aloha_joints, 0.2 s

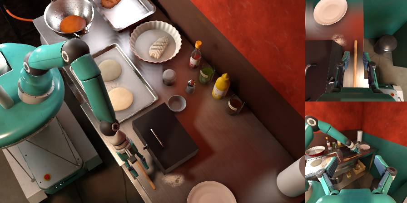R joints -2 -20 139 85 48 56, 369 -72 385, 53 84 -10, 85 -53 6, 96. L joints 8 33 100 94 -16 59, 652 319 88, 64 12 -76, -1 -99 -17, 37. Torso joints 541. Camera 963 152 1384, -36 26 -89, 56 83 1
[0.148, 0.581, 1.738, 1.642, -0.280, 1.024, 0.39, -0.028, -0.350, 2.424, 1.476, 0.840, 0.971, 1.00, 0.541]

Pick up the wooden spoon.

[0.171, 0.612, 1.717, 1.611, -0.245, 1.057, 0.31, -0.029, -0.349, 2.424, 1.477, 0.839, 0.971, 1.00, 0.541]
